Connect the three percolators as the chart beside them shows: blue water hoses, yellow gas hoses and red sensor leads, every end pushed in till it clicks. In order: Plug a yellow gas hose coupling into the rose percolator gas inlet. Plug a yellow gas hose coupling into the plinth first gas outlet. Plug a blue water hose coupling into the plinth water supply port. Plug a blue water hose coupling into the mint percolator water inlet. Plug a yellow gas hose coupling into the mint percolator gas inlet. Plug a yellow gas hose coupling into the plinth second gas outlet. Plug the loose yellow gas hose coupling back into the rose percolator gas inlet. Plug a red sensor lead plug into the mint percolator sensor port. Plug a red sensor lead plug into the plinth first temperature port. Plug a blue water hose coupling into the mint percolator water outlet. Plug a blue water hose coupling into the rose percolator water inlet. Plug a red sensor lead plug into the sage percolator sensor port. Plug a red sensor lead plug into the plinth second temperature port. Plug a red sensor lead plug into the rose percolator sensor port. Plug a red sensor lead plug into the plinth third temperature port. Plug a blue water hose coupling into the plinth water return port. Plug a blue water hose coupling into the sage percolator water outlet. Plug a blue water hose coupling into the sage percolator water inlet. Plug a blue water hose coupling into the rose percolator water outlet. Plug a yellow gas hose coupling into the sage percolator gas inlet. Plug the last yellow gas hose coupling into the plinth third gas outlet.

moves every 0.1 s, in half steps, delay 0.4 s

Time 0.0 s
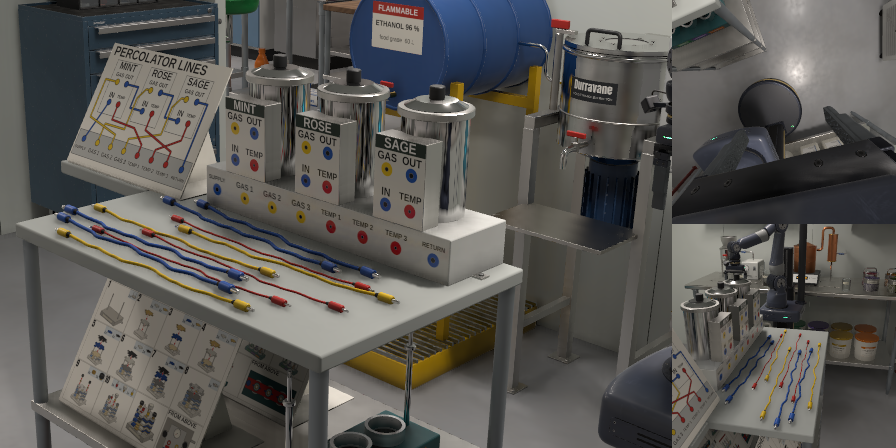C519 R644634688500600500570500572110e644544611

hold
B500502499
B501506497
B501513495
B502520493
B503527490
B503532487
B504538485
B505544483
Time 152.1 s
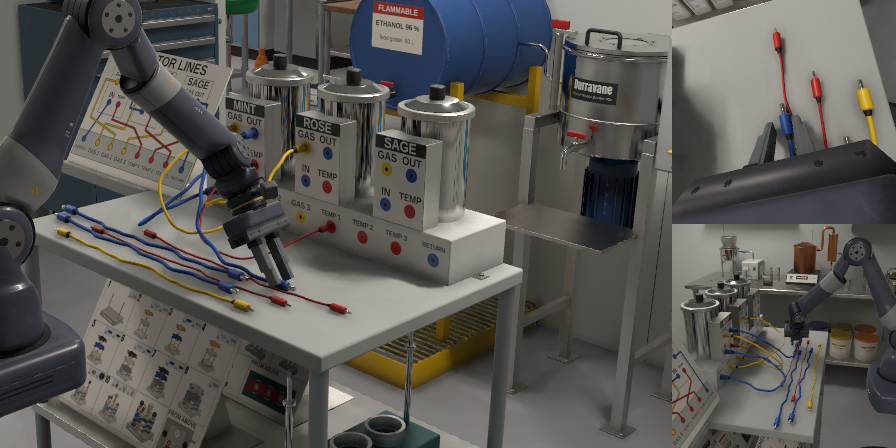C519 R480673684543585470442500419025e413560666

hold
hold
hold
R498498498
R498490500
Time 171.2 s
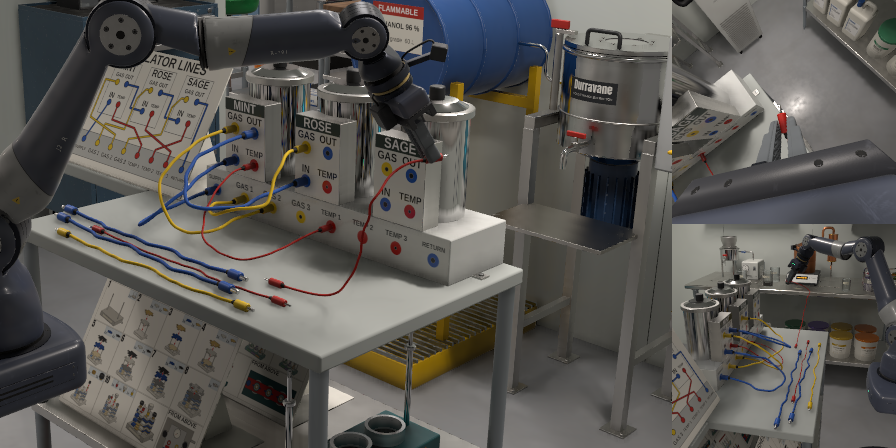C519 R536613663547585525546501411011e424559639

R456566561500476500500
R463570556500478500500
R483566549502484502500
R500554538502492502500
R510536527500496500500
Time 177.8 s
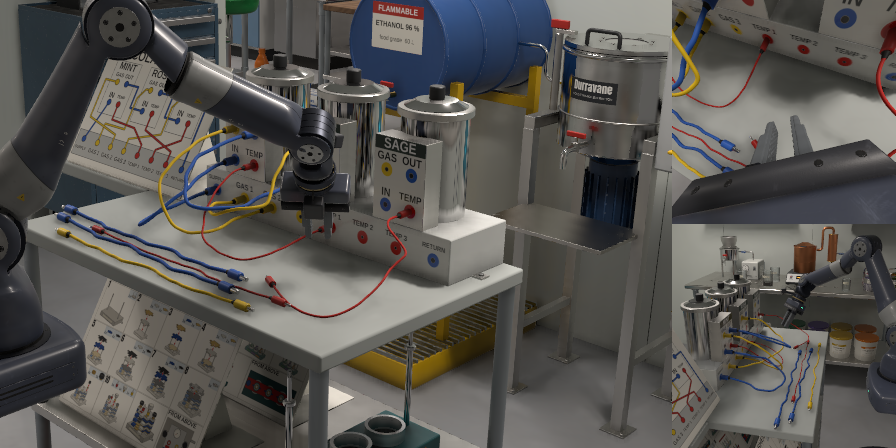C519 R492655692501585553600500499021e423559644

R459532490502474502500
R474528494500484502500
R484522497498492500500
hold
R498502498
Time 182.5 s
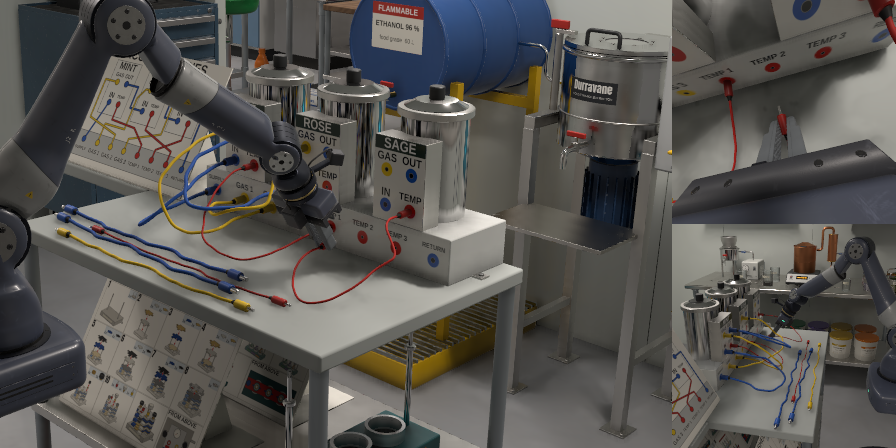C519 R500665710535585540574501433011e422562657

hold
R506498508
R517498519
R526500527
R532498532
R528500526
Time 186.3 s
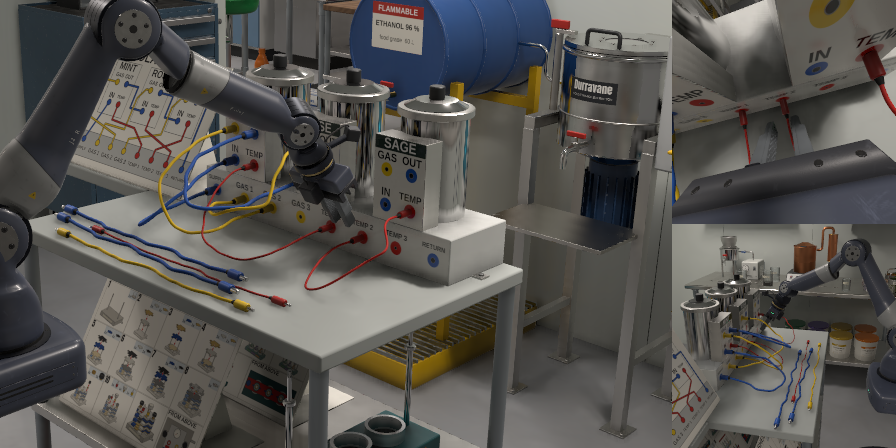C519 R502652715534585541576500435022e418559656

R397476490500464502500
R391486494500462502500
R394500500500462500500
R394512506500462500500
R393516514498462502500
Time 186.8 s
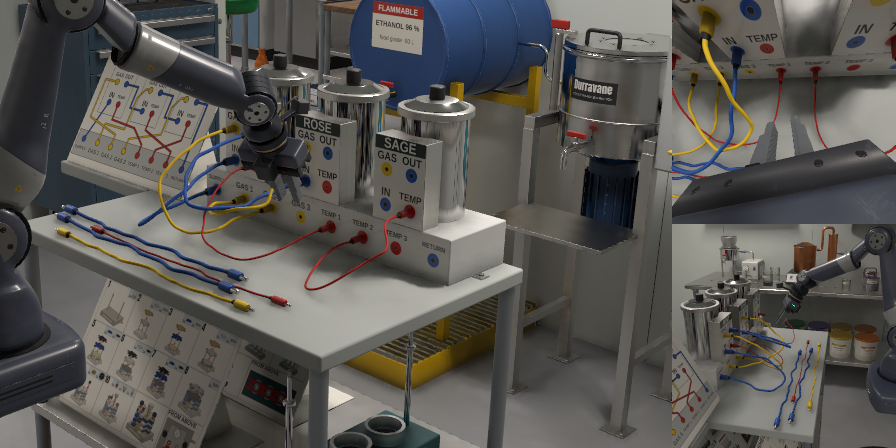C519 R476642709520584550593500462022e400549647

R393516520498462502500
R395516526500462500500
R400516532500464500500
R402518538500464502500
R404522544500462502500
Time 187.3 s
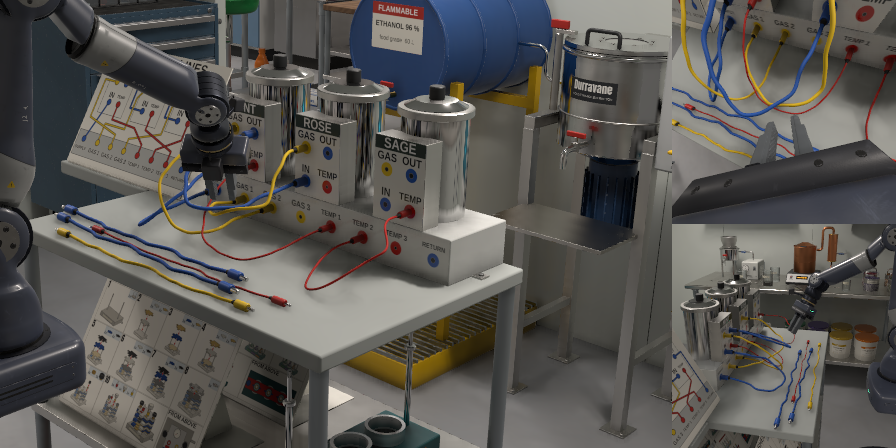C519 R446644712501585553600500497022e389546643

R409526550500464502500
R411530553500464502500
R413532559502462502500
R418532561502462500500
R420532567500464500500
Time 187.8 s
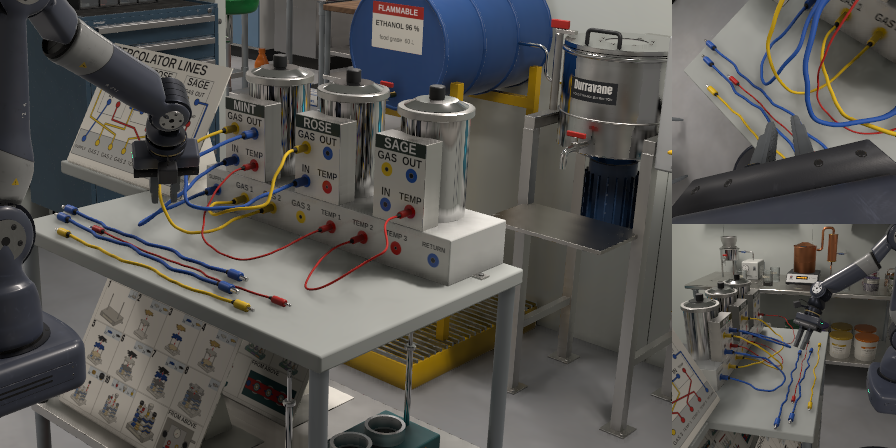C519 R420650723483585550595500531022e386546646

R424532571500464502500
R434534566500466502500
R445534557502472500500
R463532544502480500500
R481524525502488502500
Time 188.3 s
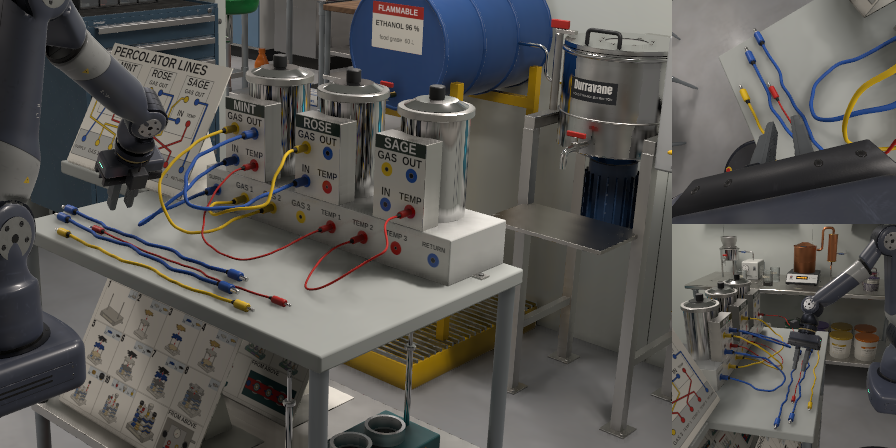C519 R397659740467585541578500562022e389550663

R495514510
R498504500500500500500
hold
hold
R511504491500500500491
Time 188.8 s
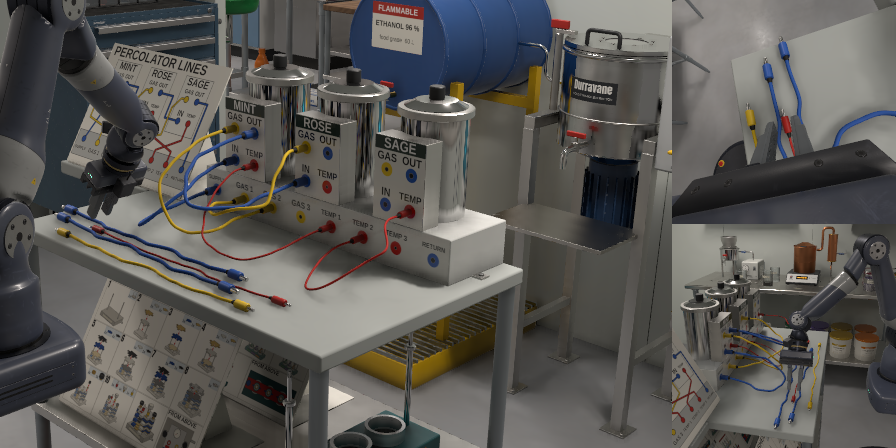C519 R388666750460584536567500574022e391556675

R521510483500502500500
R525516480
R523520481500502500500
R513524487
R506524494
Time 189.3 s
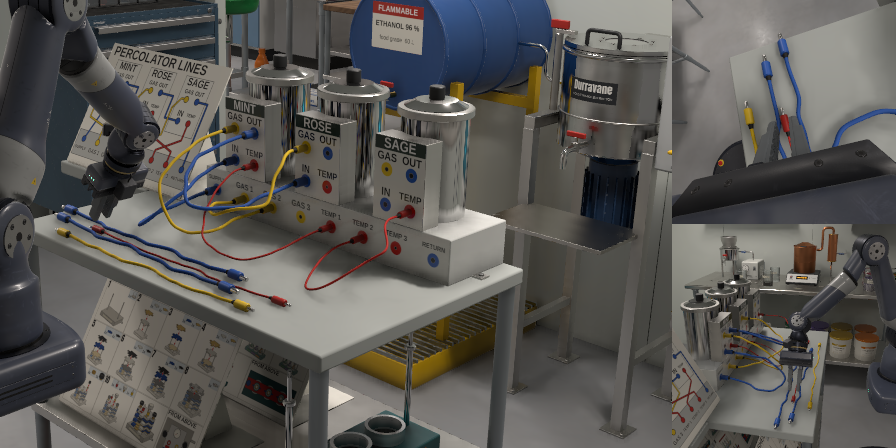C519 R390667748460585536567500574013e391556675

R500514498
R500506498500500500510
R496502496
R494500492500500500513
R491500489
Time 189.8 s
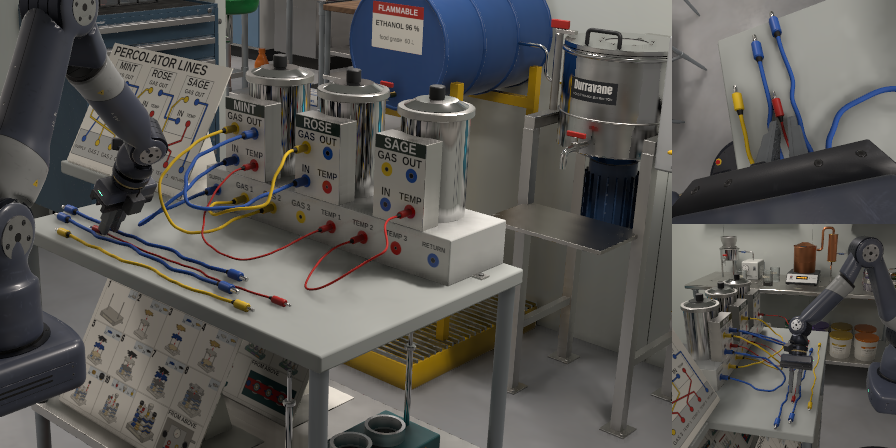C519 R393673746461585536568500573013e394558677

R491500490
R492500498
R490500505500500500495
R491498513
R491498517502500500492
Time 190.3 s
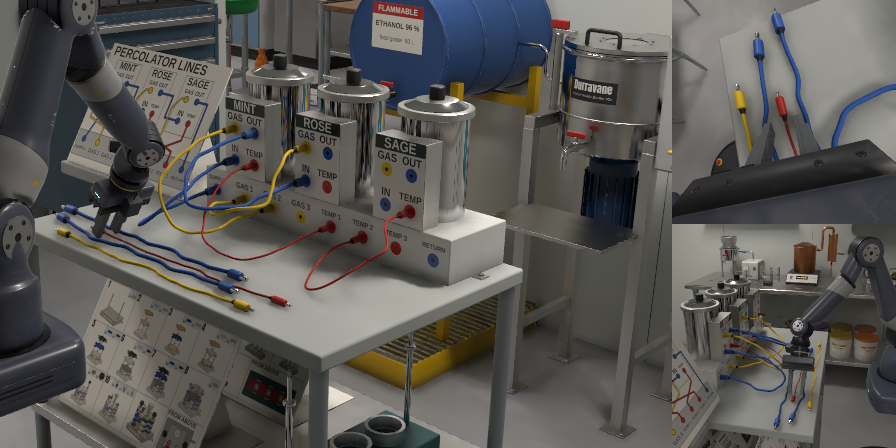C519 R392673745461585536568501573030e394557676

R489498519
R489498517
R493498510
hold
hold
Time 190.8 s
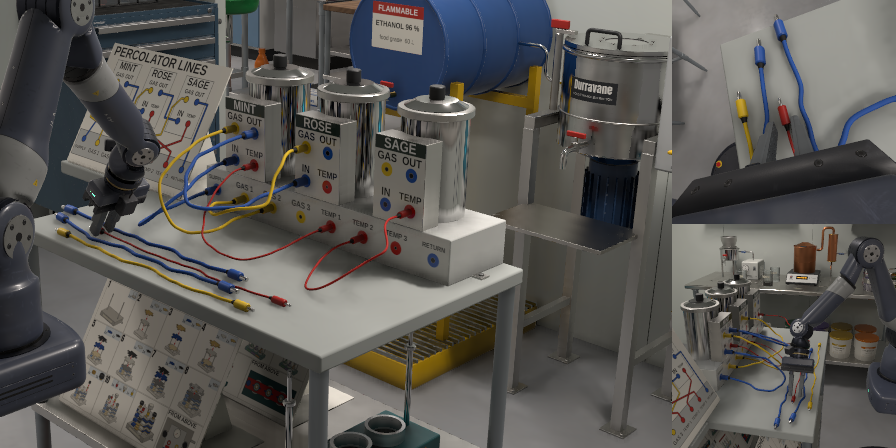C519 R389674748461584536568500573022e392558678

hold
R502500498500502500500
R502502500500504500478
R502502500
hold
hold
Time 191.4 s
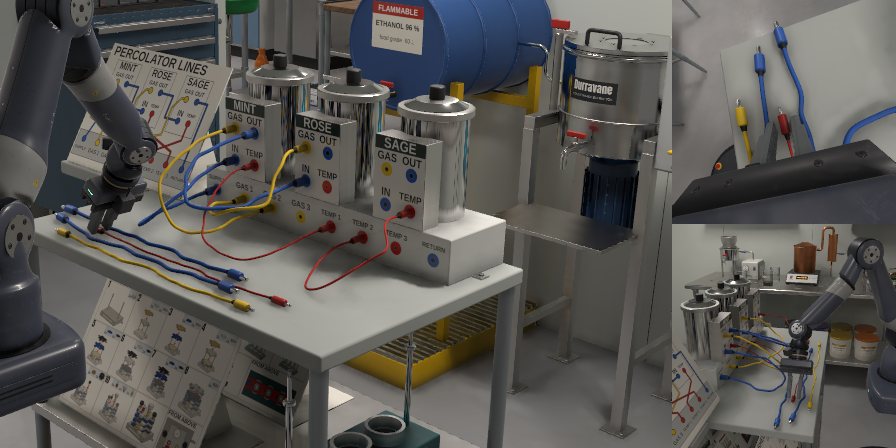C519 R388674750461584537568500573022e392559679

hold
R502492496
R504482494
R515464491500504500500
R529450486500510500500
R545438483500518500500
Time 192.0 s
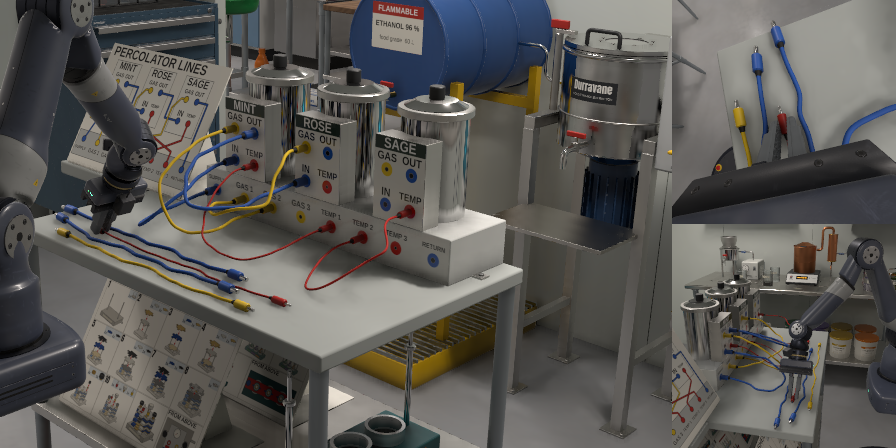C519 R388674750461584537569500572011e392558679

R557432481500526500500
R567428478500530500500
R571430476500530500500
R575428475500532500500
R575432475500534500500
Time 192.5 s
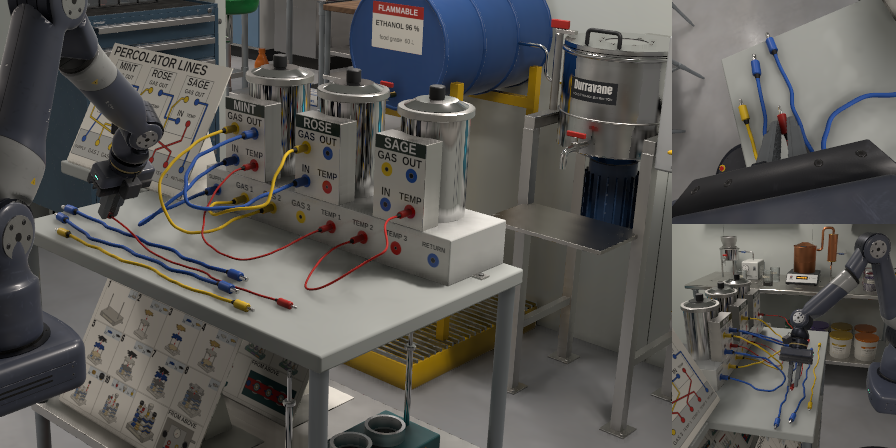C519 R396661747465584541577500564011e391552667

R575442475500534500500
R579448475500536500500
R579456475498536498500
R577466473498536498500
R579476473500536500500
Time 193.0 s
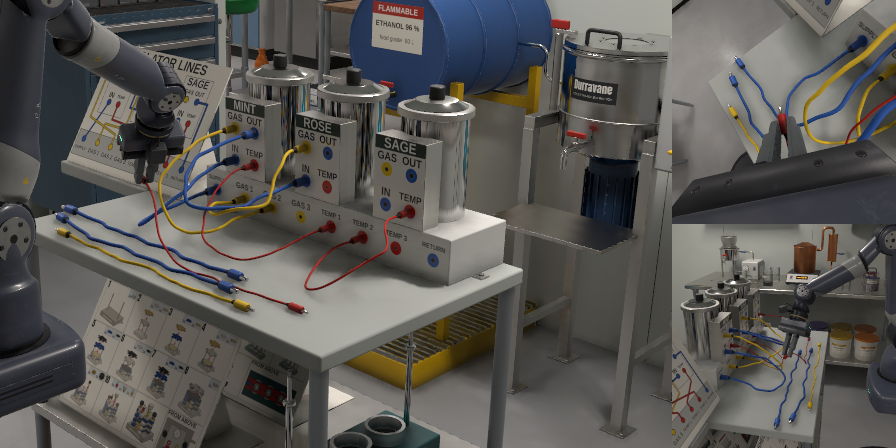C519 R416643741479584550592501538011e388547653

R577482473500536500500
R575486473500536500500
R575486473500536498500
R575486473500536498500
R577486473500536500500
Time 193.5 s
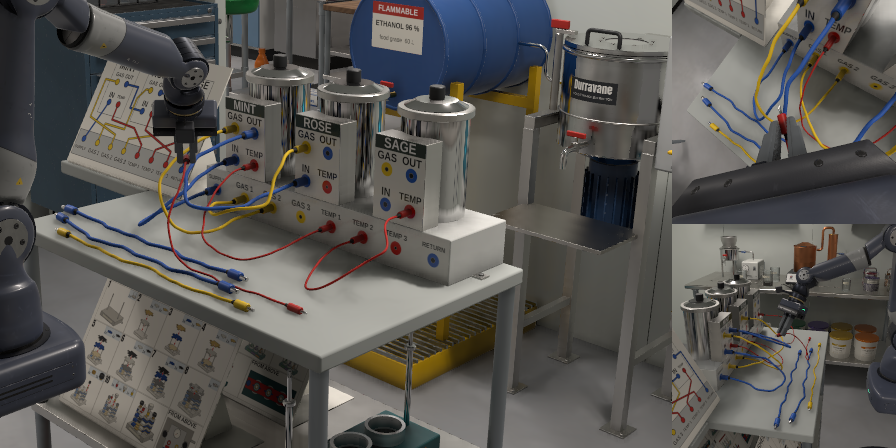C519 R437633734496585553600501505011e388546648

R575486473500536500500
R575488473500538498500
R573492474500536498500
R575498473500536500500
R573512476500534500500
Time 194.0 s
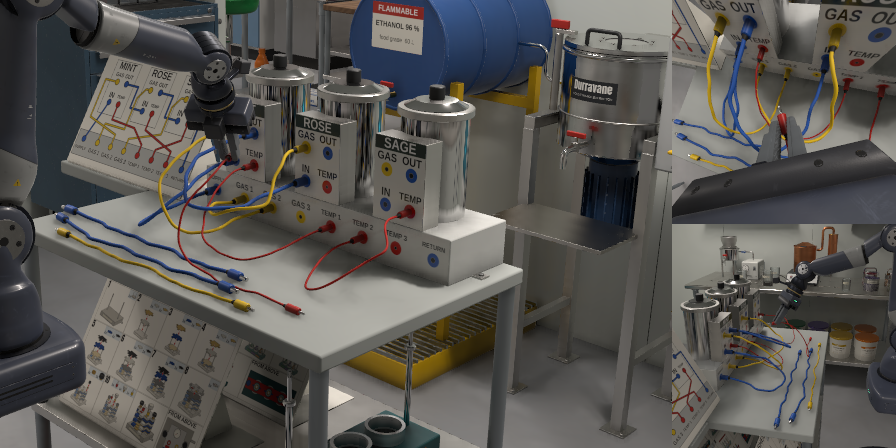C519 R458630727514585551596501471011e391547647

R567532478500532498500
R549554485500526498500
R534566496500518500500
R517562517500508500500
R506550532
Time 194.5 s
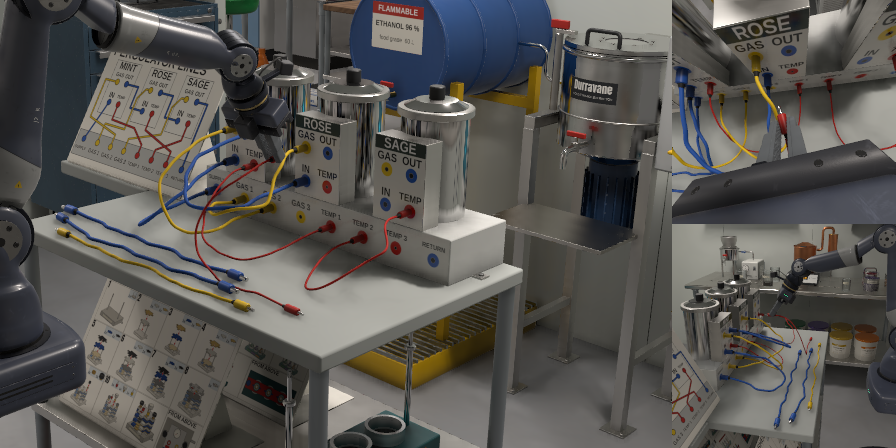C519 R478630721531585543581501441011e398549650

R500530534
R498512526
R499504514500502500500
hold
hold
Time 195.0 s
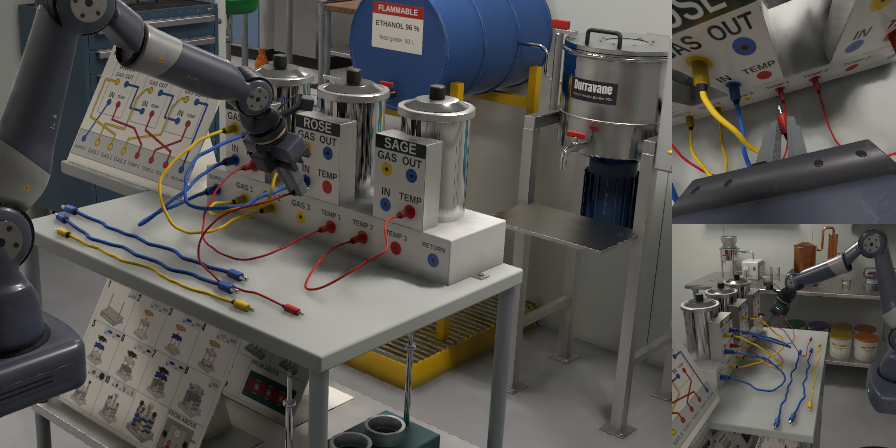C519 R485646724535585539573501432011e407554658

hold
hold
hold
hold
hold
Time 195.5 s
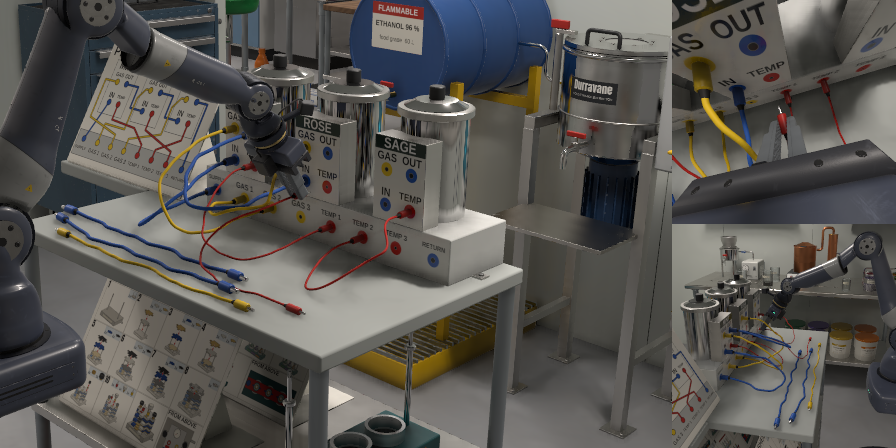C519 R485647727536585539573501432011e407554659

hold
hold
hold
R508498508
R519498519
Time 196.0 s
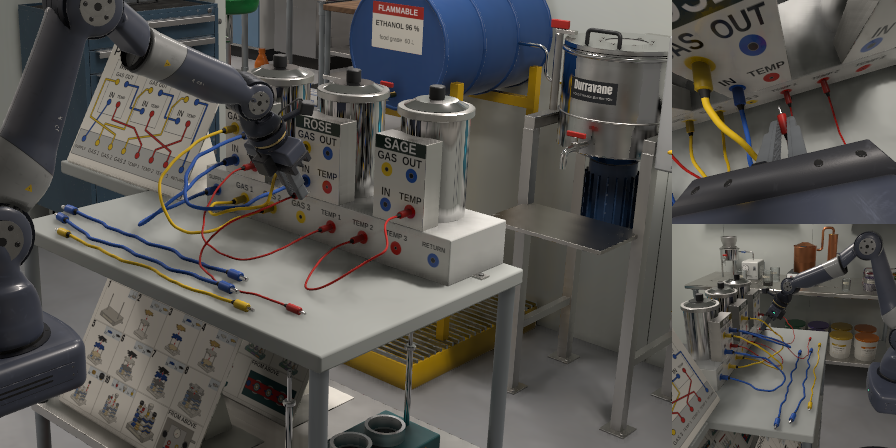C519 R485647727536585539573501432011e407554659

R528498528502498498500
R530498532
R526498527
R521498523
R517498517
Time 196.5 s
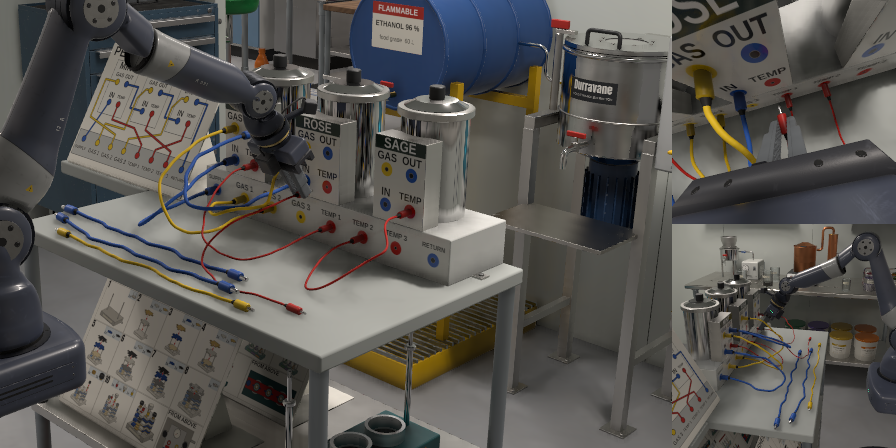C519 R488647730536585539573501432011e410557662

R515498513
R517496515
R517496517
R519498517
R515496513
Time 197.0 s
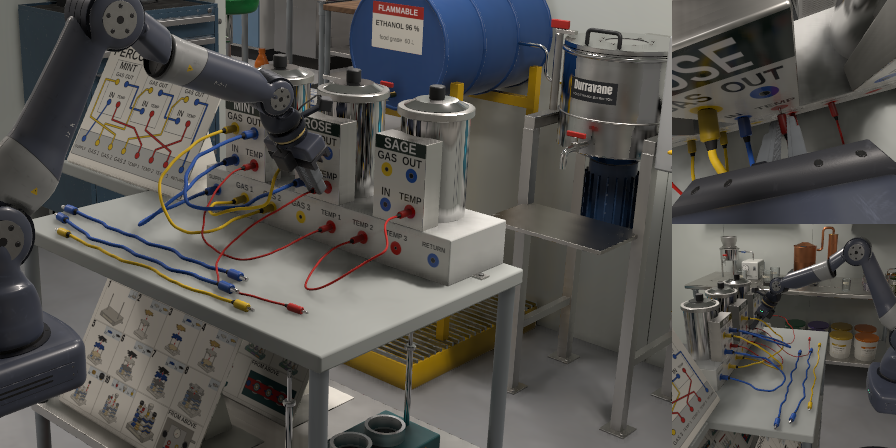C519 R494647737536585539574501432011e415561666

R513496511
R510496507
R506496504
R504496502
R504496500
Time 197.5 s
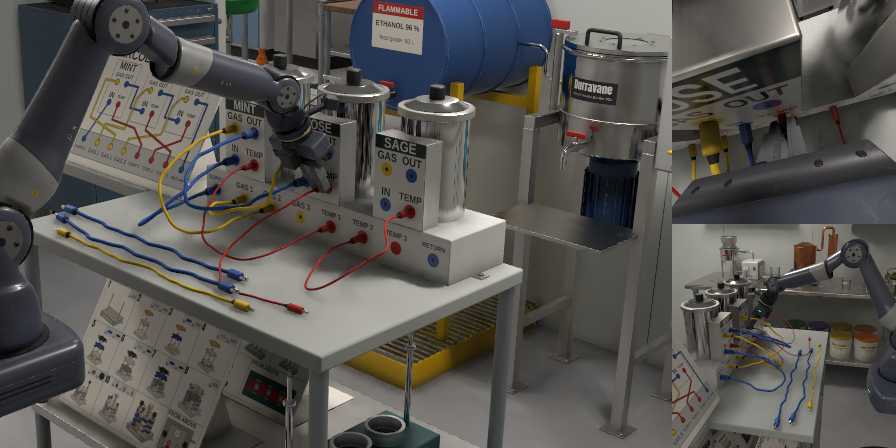C519 R495647738534586538574501432011e416562667

hold
R504496502
hold
R500498498500500500500
hold
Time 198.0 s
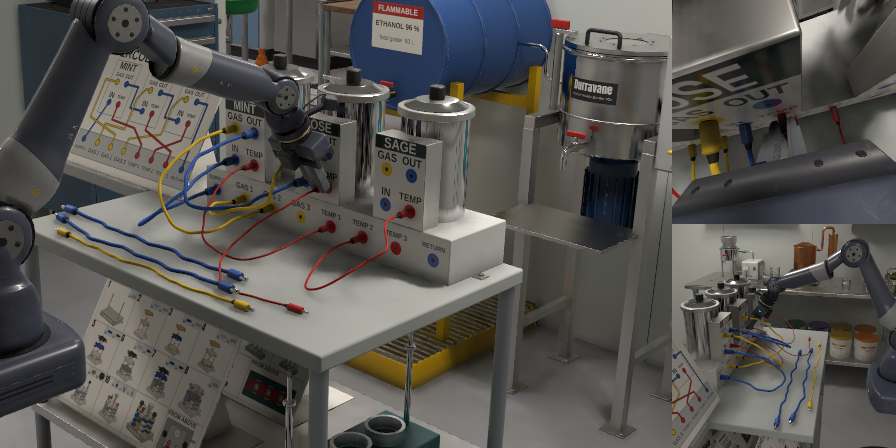C519 R495647738535585539574501432011e415561667

hold
hold
R500500498500500500510
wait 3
R498496498
R496490494502500498500
